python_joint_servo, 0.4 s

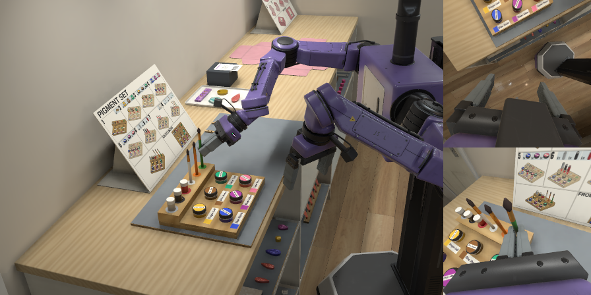R joints 97 18 76 90 21 69 64, 655 30 113, 81 16 -57, 20 -98 0, 8. L joints 111 91 97 112 -22 -131 15, 404 396 232, 13 -22 -97, -86 -51 0, 94. Torso joints 673. Base. Camera 598 1388 885, 0 -87 -49, -100 4 -6
right.servo_j([1.689, 0.306, 1.334, 1.577, 0.366, 1.207, 1.109])
right.gripper.move(0.008)
left.servo_j([1.944, 1.583, 1.691, 1.955, -0.389, -2.282, 0.264])
left.gripper.move(0.094)
torso.move(0.673)
base.move(0.000, 0.000, 0.000)

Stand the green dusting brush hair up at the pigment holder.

right.servo_j([1.679, 0.304, 1.329, 1.575, 0.353, 1.202, 1.120])
right.gripper.move(0.006)
base.move(0.000, 0.000, 0.001)
